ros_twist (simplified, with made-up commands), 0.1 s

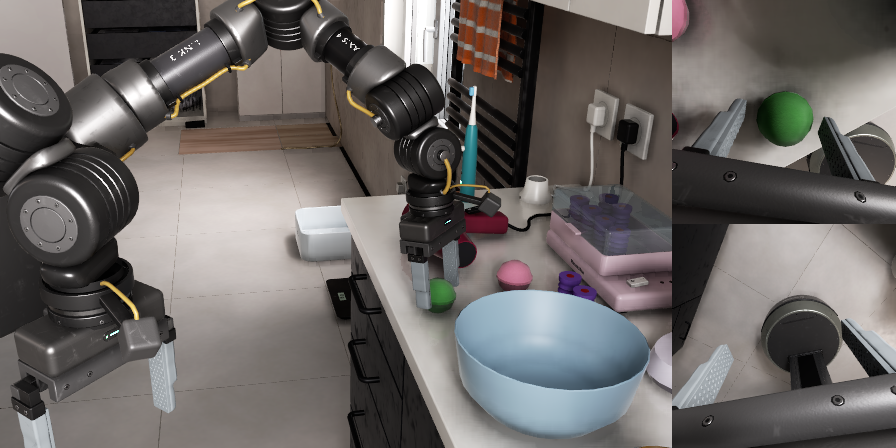R 457 20 139, 0 0 -100, 0 -100 0, 110. L 471 585 34, 14 0 -99, 0 -100 0, 74. Camera 912 -279 552, -54 74 -40, 81 59 0

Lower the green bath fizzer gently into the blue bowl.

right_twist: {linear: {x: 0.000, y: 0.000, z: 0.000}, angular: {x: 0.00, y: 0.00, z: 0.00}}
right_gripper: {position: 0.110}
left_twist: {linear: {x: 0.002, y: 0.002, z: -0.035}, angular: {x: 0.00, y: 0.00, z: 0.00}}
left_gripper: {position: 0.074}
